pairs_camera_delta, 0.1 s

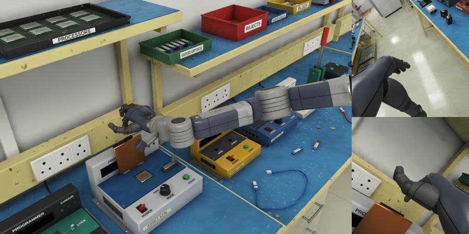R -147 40 1075, -41 42 81, -56 -82 14, 0, tips 78 76 78, 21 54 125, 4 102 125, -13 103 122, -29 102 104. L 394 190 517, -9 75 65, 67 -44 60, 96, tips 15 12 123, 21 -106 124, 4 -106 125, -13 -107 122, -28 -104 102. Camera 836, -2 -84 -54

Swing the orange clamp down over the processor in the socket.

R: position x=-6 y=+8 z=+17 rotation rx=-1.5 ry=+0.2 rz=-1.2 thumb thumb_x=+1 thumb_y=-1 thumb_z=+0 index index_x=+0 index_y=+0 index_z=+0 middle middle_x=+0 middle_y=+0 middle_z=+0 ring ring_x=+0 ring_y=+0 ring_z=+0 little little_x=+2 little_y=+0 little_z=+0 | L: position x=+0 y=+0 z=+0 rotation rx=+0.0 ry=+0.0 rz=+0.1
